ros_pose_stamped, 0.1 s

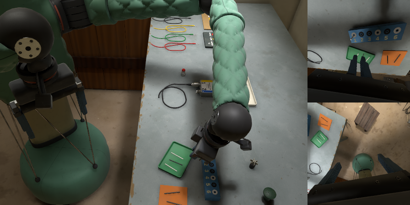R 640 -39 282, 0 0 -100, 0 -100 0, 110. L 787 268 73, -35 -7 -94, 48 -87 -12, 11. Camera 1074 -87 713, -58 41 -70, 58 81 0
right_pose: {position: {x: 0.6399, y: -0.0386, z: 0.2818}, orientation: {x: 1.000, y: 0.000, z: -0.001, w: 0.001}}
right_gripper: {position: 0.1100}
left_pose: {position: {x: 0.7873, y: 0.2677, z: 0.0726}, orientation: {x: -0.950, y: -0.256, z: 0.179, w: 0.013}}
left_gripper: {position: 0.0111}

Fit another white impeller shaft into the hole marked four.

right_pose: {position: {x: 0.6400, y: -0.0386, z: 0.2818}, orientation: {x: 1.000, y: 0.000, z: -0.001, w: 0.001}}
left_pose: {position: {x: 0.7888, y: 0.2659, z: 0.0660}, orientation: {x: -0.943, y: -0.221, z: 0.248, w: -0.014}}
